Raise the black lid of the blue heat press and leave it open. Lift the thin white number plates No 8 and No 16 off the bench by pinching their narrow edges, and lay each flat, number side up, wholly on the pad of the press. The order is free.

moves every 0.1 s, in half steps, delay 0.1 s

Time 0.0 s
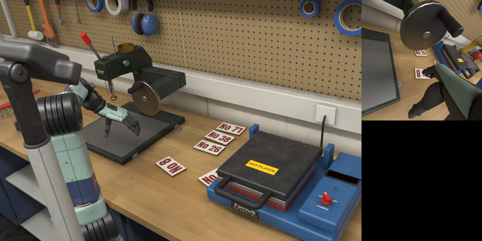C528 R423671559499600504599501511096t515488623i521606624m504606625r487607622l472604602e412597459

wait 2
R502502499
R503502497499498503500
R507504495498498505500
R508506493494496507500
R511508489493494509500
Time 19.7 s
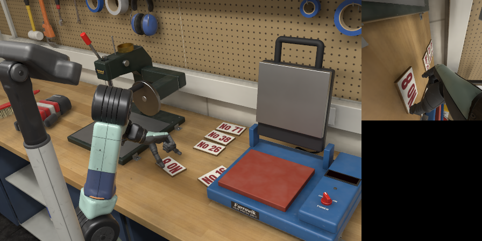C528 R467702553551574457565499576059t515496624i515594627m506544574r490540566l479539560e441603478

hold
hold
R497506497
R491512495
R489518494
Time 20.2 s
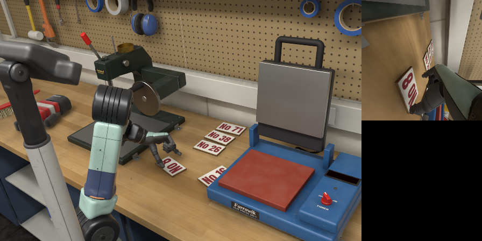C528 R467703553551574457565500576059t515496624i515594627m506544574r490540566l479539560e441603478

R489522494
R491528495
R495530498
R497526499
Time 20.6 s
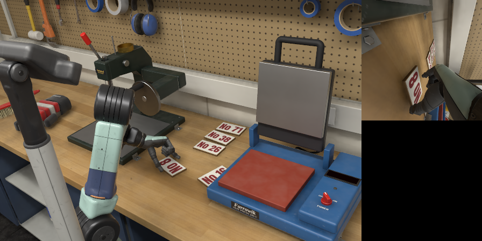C528 R465707552551574457565500576059t515496624i515594627m506544574r490540566l479539560e442604480

R500518500
R500512500
Rt500502500i500507498
Rt501506502i501502500m500500499r500500499l500500499
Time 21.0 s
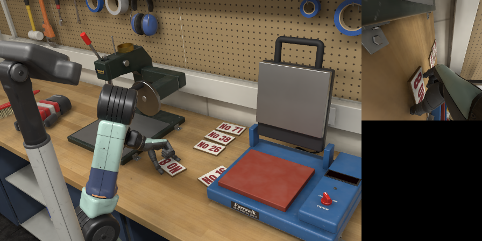C528 R465709552551574457565500576059t513495624i514594627m506544574r490540566l479539560e443605483

Rt502511502i501497501m500500497r500500497l500500497
Rt503513502i502494501l501500497
Rt503511501m500500497r500500497
R501504497m500500497r500500497l501501498
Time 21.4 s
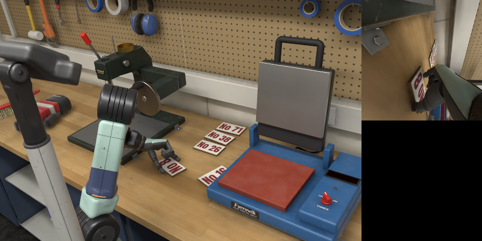C528 R465709552551574457565499576052t512502625i513594627m506544572r490540563l479539557e443605483

R501500497i502494501m500500497l500500498
Rt504502501i502496501m500500497r500500497l500500498
R501500497t503498500i501499500m500500497r500500497l500500498
Rt503494499i501507499m500500497r500501498
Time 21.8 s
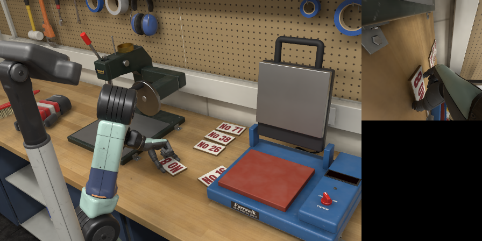C528 R465709552551574457565499576048t513505626i514592627m506544568r490540560l479539555e443605482

Ri501506499m500500501r499501501l500501501
Rt502493499i501505499m500500503r499501503l500500503
Rt502496500m500500505r500500504
Rt501505501i500496501
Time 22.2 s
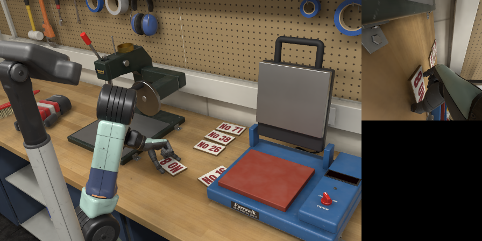C528 R465709552551574457565500576057t514499625i515597626m506544569r490541561l479540556e443605482

Rt501511501i500493501m500500499r500500499l500500499
Rt501513500i500491501m500500497r500500497l501501498
Rt502510500
Rt502507500i501494501m500500497r500500497l501501498
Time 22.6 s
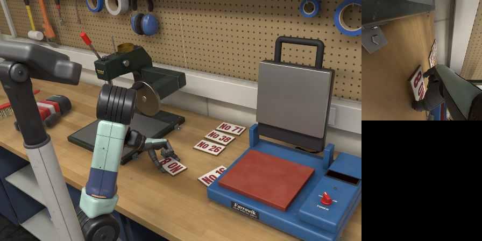C528 R465709552551574457565500576046t513507625i514591627m506544569r490541561l479540555e443605482

Rt502507500i501493500m500500497l500500498
Rm500500497r500501497l500500498
Rt502507500m500500497l500500498
Rt502508500i501492500
R500492500m500501498r499501499l500501499
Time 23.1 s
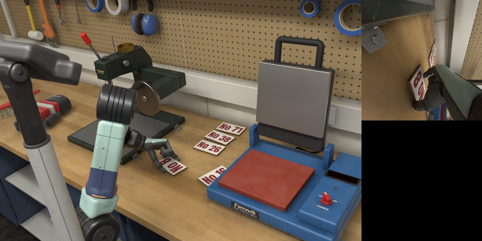C528 R465709552551574457565500576045t513507625i514590626m506544564r490541557l479541552e443605482

R500476500e493492481
R510452494t501510499i501492500r500501499l500501499e477482458
R526428485500498500500
R551414471500496500500
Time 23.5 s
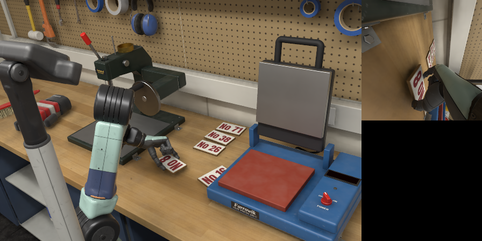C528 R466704551551574457565500576045t515508625i515590626m506545563r490542556l478542551e442604480

R578414458500494500500t500511499i501489500r500501500
R599422445500492500500
R609428439
R612432436499492498500
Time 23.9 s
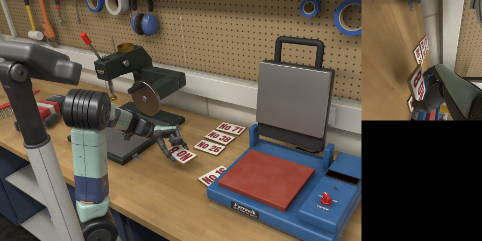C528 R478691544552575458562500578044t514508624i516589626m506545563r490543556l478542551e428598465

R616434434501492497500
R618442433501492497500
R621450432502492499500
R625460430500492500500
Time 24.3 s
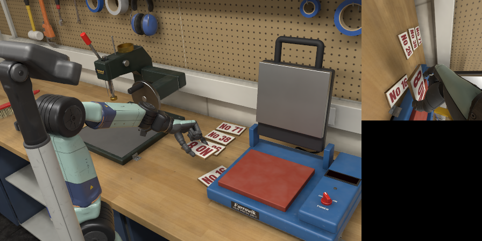C528 R497681534554574461559500581044t514508624i516589626m506545563r490543556l478542551e411597458

R626472428500492500500
R628482427499490498500
R628492427499490498500
R630498426499492498500
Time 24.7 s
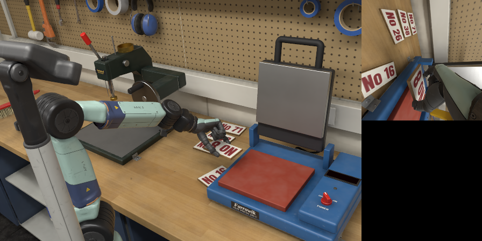C528 R518676522555575463555500584044t514508624i516589626m506545563r490543556l478542551e411597458

R630502426502492499500
R630502426502492499500e582508484
R630504426499490498500e591512470
R624508428499492498500
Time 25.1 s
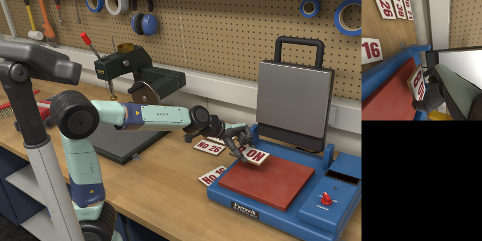C528 R539677510557575466551500586044t514508624i516589626m506545563r490543556l478542551e421597457

R616520434499492498500
R592536446
R565552463500496500500
R535556480
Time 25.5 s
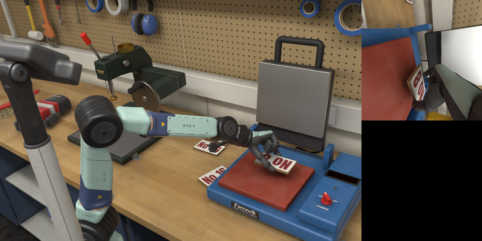C528 R557681500559574468548500588044t514508624i516589626m506545563r490543556l478542551e437600451

R515550490500498500500
R506534498
R502518499
hold
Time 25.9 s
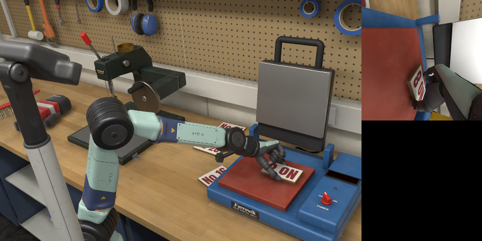C528 R560688498559575469547500588044t514508624i516589626m506545563r490543556l478542551e444602451

hold
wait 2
Re504502490
Re508504482
R500502500500500500500e510506472
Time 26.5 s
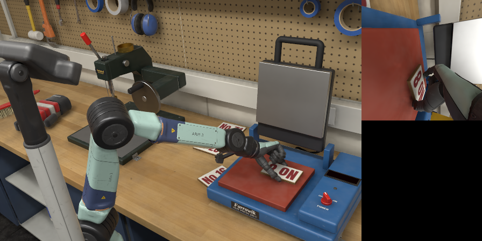C528 R560688498559574469547500589044t514508624i515589626m506545563r490543556l478542551e444602451

R500502500e513508467
Rt501510500i500491500e516510464
R500500500t500504500i500496500
R500498500t500499500i500501500
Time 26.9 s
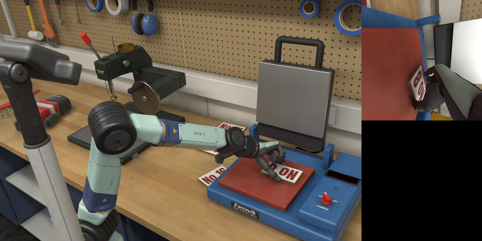C528 R560688498559574469547500589044t514508624i515590626m506545563r490543556l478542551e446604446

Rt500497500i500503500
R500494500t500495500i500505500
R498478501t500488500i500510500m500499504r500498503l500498503
R494458502500498500500i500506500m500499506r500497504l500499503
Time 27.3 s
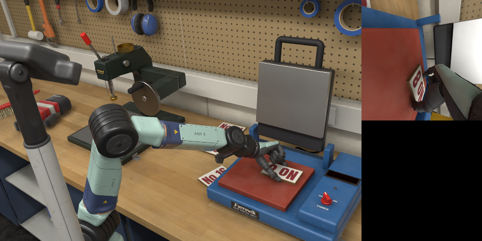C528 R560688498559574469546500589049t514505624i515593625m506545563r490543556l478542551e446604444

R472444516500488500500t501494500i500501500m500500506r500498506l501498506e476500456
R441442530500476500500m500500506l500500504e465500439
R409456547500464500500m500500505r500500503l500500503e458504427
R389474557500456500500m500499504r500500502l500500502e463510420
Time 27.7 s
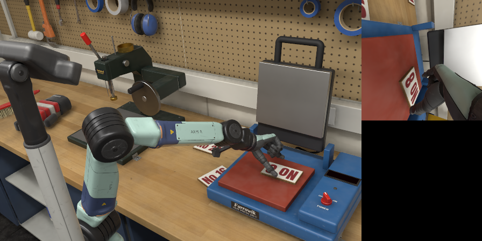C528 R555680501561574473540500592058t515496624i515594627m506544571r490541562l478540557e441604435

R380490561500452500500r500500502e476520413
R376496563500450500500m500500501r500500502
R375498563500450500500m500500501r500500502l500500501
R375500563500448500500e529558400
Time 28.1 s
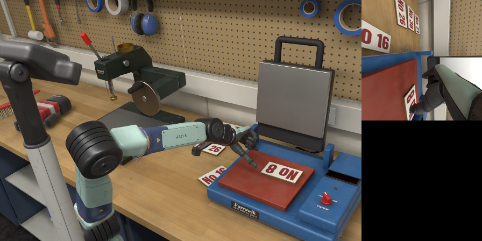C528 R538678511566574488518500598058t515496624i515593627m506543573r490540564l478540558e438606425

R376508563501450502500e546566406
R379520564501450502500l501499501
R388546558501454502500
R401572553500458500500
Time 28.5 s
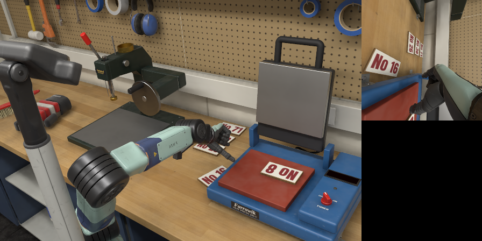C528 R518678522567574507490500599058t515496624i515593627m506543574r490540566l478540559e443615411

R425592539500468500500
R450600526501480502500
R475592512
R489574504
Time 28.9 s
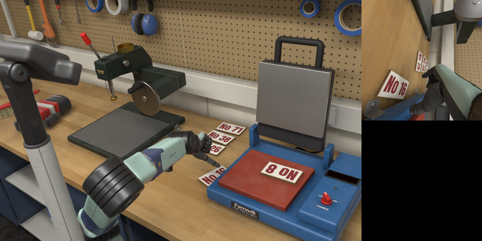C528 R505691530564574519471501596058t515496624i515593627m506543574r490540566l479539560e450618410

R496548501
hold
R500510500
hold
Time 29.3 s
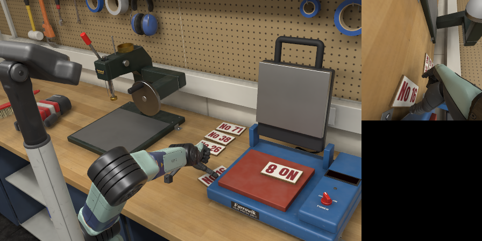C528 R503701530563575521469500595058t515496624i515593627m506543574r490540566l479539560e451616415

hold
hold
R504506494
R506512489
R509518485
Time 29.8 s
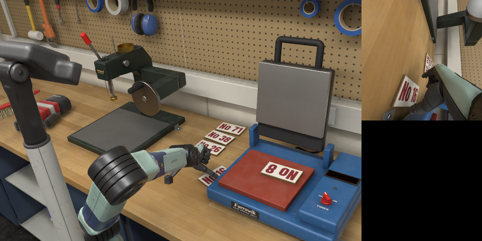C528 R503702530563575521469500595058t515496624i515593627m506543574r490540566l479539560e451616415

R509520485
R507520491
R504520494
R503520497
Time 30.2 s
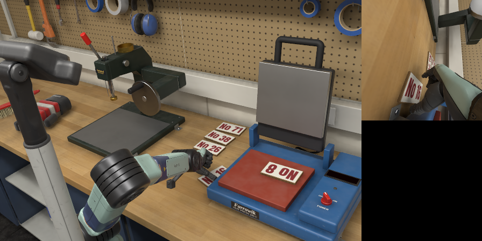C528 R505705528563575521469500595058t515496624i515593627m506543574r490540566l479539560e452617414

R503518497
R503516497
R501512497
hold
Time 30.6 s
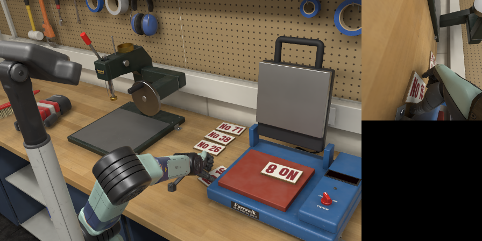C528 R505708527563575521469500595058t515496624i515593627m506543574r490540566l479539560e453617416

R500504500
R500502500i500505498
Rt500504501
Rt500508501i501500500m500500498r500500498l500500498
Rt501513502i501496501m500500497r500500497
Rt501511501m500500497l501500497
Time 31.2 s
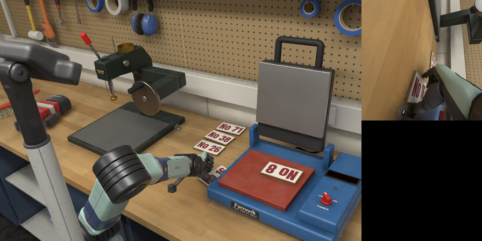C528 R505709527563575521469500595055t514498625i515593627m506543574r490540565l479539559e453616417

Ri500497501m500500497r500500497
Rm500500497r500500497l501501497
Rt502504500i501496500m500500497
Rt502504500m500500497r500500497l500500498
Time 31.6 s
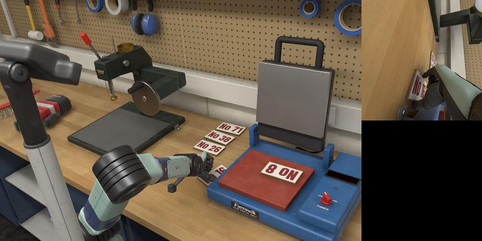C528 R505709527563575521469500595047t513506626i514592627m506543570r491540562l479539556e453616417

Rt502505500i501495501m500500497l500500498
Rt502506500i501493501m500500497r499501497l500500498
Rm500500497l500501498
hold
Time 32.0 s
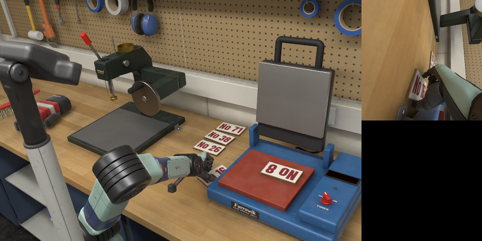C528 R505709527563574521469500595046t514507625i514591627m506544566r490540559l479540553e453616417

R498500501m500501498r500501498l500501499
R495498504i501494500l500501499
R492496507m500501499r500501499
R489490511
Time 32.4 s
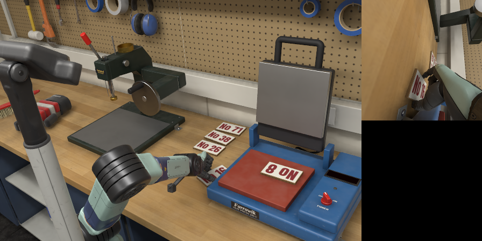C528 R505708528563575521469500595046t515507625i515590627m506545563r490542556l478541551e453616417

R487472512t500507499i500494500r500502499
R486452512
R489422509t499508499i501493500
R494398502500498500500t499509500i501491500
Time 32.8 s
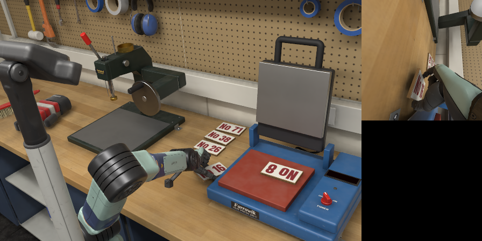C528 R503703529563575521469500595046t515507625i515591627m506545563r490543556l478542551e451615417

R514382486502494499500i500490500
R535380464502490499500t500510500i500489500
R559396437500484500500
R576416420500478500500
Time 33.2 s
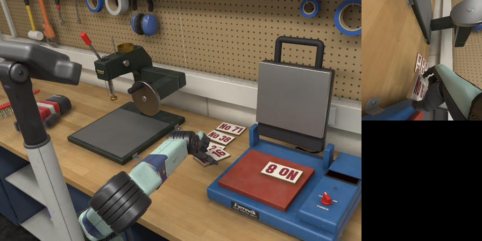C528 R505685527563574523466500594045t514507625i515590626m506545563r490543556l478542551e452625404

R587448405500472500500
R591478399500466500500
R588510402500466500500
R578534415500470500500
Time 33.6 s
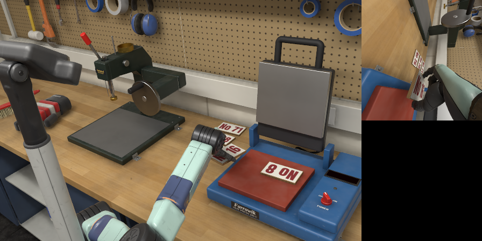C528 R519677512559574533451500587045t514507625i515590626m506545563r490543556l478542551e462649389

R557552438500478500500
R534560462498486501500
R517554483
R506542493
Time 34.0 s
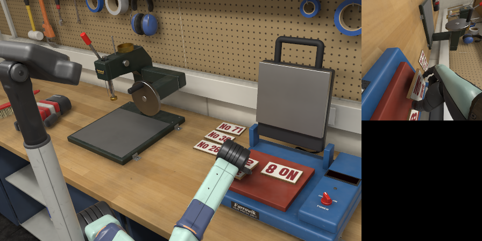C528 R528684502554574540441500581045t514507625i515590626m506545563r490543556l478542551e467667384

R501526497
hold
R500504500
hold
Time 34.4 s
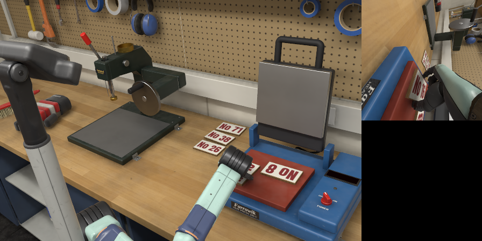C528 R528689502554574540440500580045t514507625i515590626m506545563r490543556l478542551e468670384

hold
Rt500505500i500495500
R500500500t501500500i499500500
R500498500t500498500i500502500
R500494500t500496500i500504500
R500480500t501487500i501510500m500499503r500499502l500499501
R500460500t501487500m500500506r500496504l500499504
R497432497i501505500m500500506r500499505l500499503
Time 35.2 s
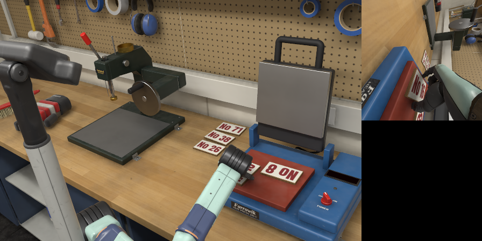C528 R528688502554575540440500580054t514502625i515596626m506544564r490543556l478541551e467669384

R495410493i500501500m500500506r500499503l501499505
R490394487m500499505r500500506l500500503
R484388481m500499504l500500503
R480396478r500499504l500500502
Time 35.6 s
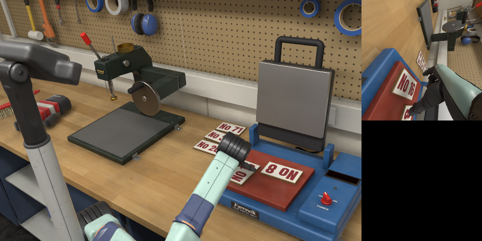C528 R527675501554575540440500580065t515492624i515601625m506544571r490541561l478540556e467663385

R480408478r500500502
R484428481m500500501
R488446486l501499501
R492468490
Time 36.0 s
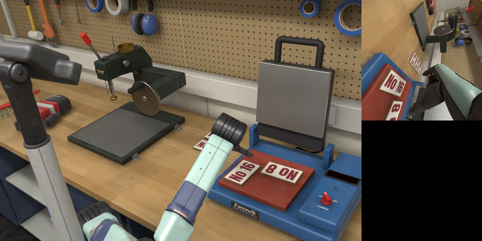C528 R524658497554574540440500580065t515492624i515601625m506543574r490540566l478540558e463656386

R496484495
hold
hold
hold
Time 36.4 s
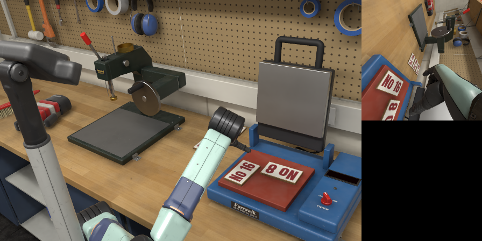C528 R523655496554575540440500580065t515492624i515601625m506543574r490540566l479539559e463655386

hold
hold
hold
hold
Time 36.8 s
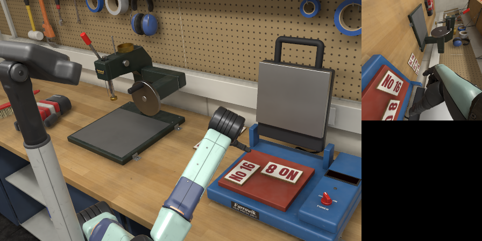C528 R523655496554575540440500580065t515492624i515601625m506543574r490540566l479539559e463655386

hold
hold
hold
hold
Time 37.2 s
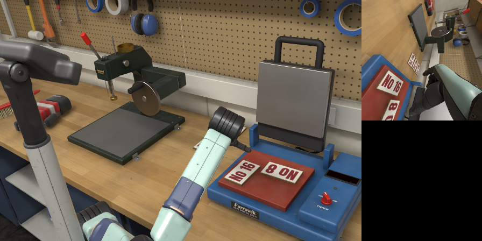C528 R523655496554575540440500580065t515492624i515601625m506543574r490540566l479539559e463655386

done
